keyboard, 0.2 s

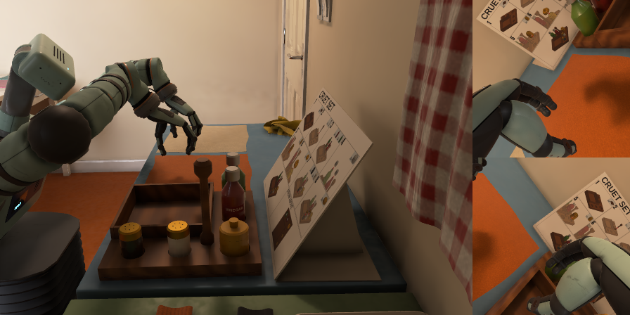R -153 340 911, 2 100 -1, 99 -2 17, 46, tips 13 10 104, 18 69 105, 4 68 105. L -159 370 1116, 0 100 0, -95 0 31, 46, tips 13 -10 105, 18 -69 105, 4 -69 105. Base. Camera 482, -1 37 93, 100 2 0

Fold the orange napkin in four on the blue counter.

R> d13 f25 w30 e4 j1 L> d14 f11 w31 q7 x1
